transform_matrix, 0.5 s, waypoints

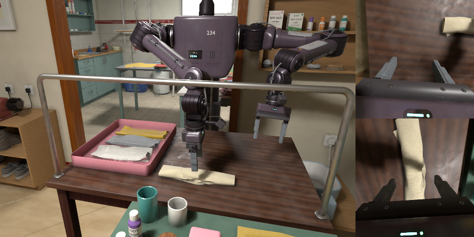R 531 48 76, 0 7 -100, 100 0 0, 87. L 405 290 132, 26 -8 -96, -2 -100 8, 79. Base. Camera 1268 158 510, -91 -22 -35, -23 97 0
right matrix: 0.004 1.000 -0.003 0.531 0.998 -0.004 0.069 0.048 0.069 -0.003 -0.998 0.076; gripper: 0.087
left matrix: 0.967 -0.021 0.256 0.405 0.000 -0.997 -0.083 0.290 0.256 0.080 -0.963 0.132; gripper: 0.079
base: 0.000 0.000 0.000

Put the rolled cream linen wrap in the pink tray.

right matrix: 0.004 1.000 -0.003 0.533 0.998 -0.004 0.068 0.050 0.068 -0.003 -0.998 0.012
left matrix: 0.967 -0.020 0.255 0.405 0.001 -0.997 -0.082 0.290 0.256 0.079 -0.963 0.133
